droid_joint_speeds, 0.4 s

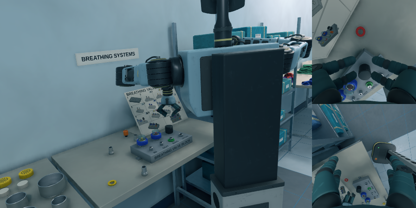R joints 102 61 -89 112 -80 99 45, 434 -242 295, 0 0 -100, -99 -13 0, 112, tips 19 -66 131, 19 66 131, -19 66 131, -19 -66 131. L joints 85 33 -99 88 -93 78 -54, 502 132 115, -2 0 -100, -34 -94 1, 29, tips 19 22 109, 19 -23 109, -19 -23 109, -19 23 109. Torso joints 783. Base. Camera -715 357 525, 96 -12 -25, -15 -99 -9

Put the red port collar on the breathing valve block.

[0.00, 0.00, 0.00, 0.01, 0.00, 0.00, 0.01, 0.00, 0.000, 0.000, 0.000, 0.000, 0.000, 0.000, 0.000, 0.000, 0.000, 0.000, 0.000, 0.000, -0.24, -0.47, 0.03, -0.93, 0.01, -0.15, 0.42, 0.74, 0.000, 0.000, 0.000, 0.000, 0.000, 0.000, 0.000, 0.000, 0.000, 0.000, 0.000, 0.000, 0.000, 0.000, 0.000, 0.000]
